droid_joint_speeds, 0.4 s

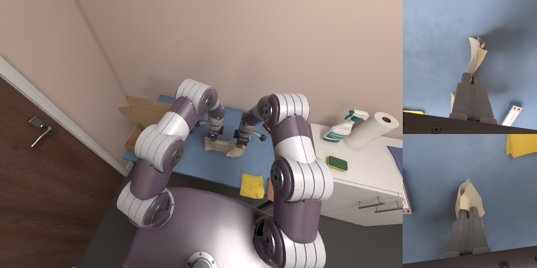R joints -14 45 19 87 0 30 -75, 483 -83 941, -1 0 -100, -100 1 1, 2. L joints -16 44 23 83 0 31 -75, 488 65 944, 0 -1 -100, 100 -1 0, 2. Torso joints 813. Base. Camera 20 17 1677, 55 14 -83, 24 -97 0

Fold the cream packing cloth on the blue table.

[0.00, 0.02, -0.01, -0.02, 0.00, 0.01, -0.01, 0.95, 0.00, 0.01, 0.00, -0.01, 0.00, 0.01, 0.00, 0.95, 0.000, -0.197, 0.015, -0.016]
